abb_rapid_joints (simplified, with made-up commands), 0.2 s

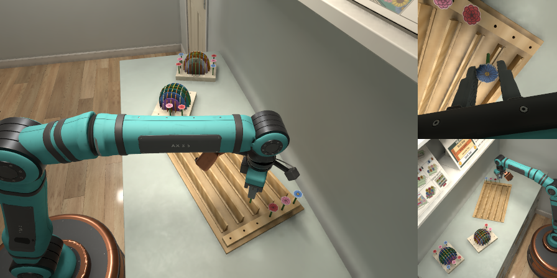R joints 0 15 78 0 87 -157, 810 -1 157, 0 0 -100, -40 -92 0, 29. Base. Camera 636 -415 792, 7 70 -71, 100 -8 2
MoveAbsJ [0.0,14.8,77.6,-0.1,87.4,-156.6], v10, fine, tool0;
g_MoveTo 29.1;
Set_base [0.0,0.0,0.0];

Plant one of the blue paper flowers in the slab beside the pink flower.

MoveAbsJ [-4.9,11.3,80.9,-0.1,87.6,-147.6], v300, fine, tool0;
g_MoveTo 27.9;
